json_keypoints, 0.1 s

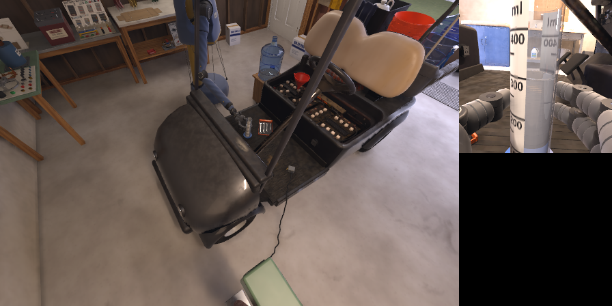R 644 -1012 433, 66 -75 0, -75 -66 0, 50, tips 0 -40 177, 15 32 178, -15 33 178. Base. Camera 686 -2346 1822, -10 58 -81, 99 17 0
{"arm": {"points": [564.8, -921.8, 432.8, 670.6, -988.4, 433.2, 618.0, -1034.9, 433.0], "thumb": [0.0, -40.3, 176.6], "index": [15.2, 32.4, 178.1], "middle": [-15.2, 32.5, 178.1]}, "base": [0.0, 0.0, 0.000]}

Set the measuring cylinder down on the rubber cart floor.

{"arm": {"points": [565.7, -921.5, 427.0, 665.7, -993.4, 426.9, 624.0, -1030.0, 426.6], "thumb": [0.0, -12.0, 168.6], "index": [15.2, 9.2, 171.2], "middle": [-15.2, 9.3, 171.3]}, "base": [-0.1, 0.2, 0.000]}
